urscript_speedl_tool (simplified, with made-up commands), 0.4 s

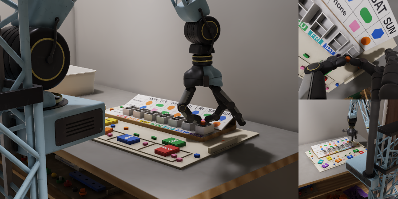R 166 342 1232, 4 100 0, 100 -4 4, 8, tips 0 -18 158, 30 111 168, 0 14 160, -30 111 168. Camera 1199, 0 22 98, 100 0 0

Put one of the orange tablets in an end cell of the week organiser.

speedl(in_tool([-0.003, -0.006, 0.017, 0.00, 0.00, 0.00]), a=5)
rq_move(243)
set_thumb([0.000, -0.004, 0.002])
set_index([0.000, 0.000, 0.000])
set_middle([0.000, 0.008, 0.004])
set_ring([0.000, 0.000, 0.000])
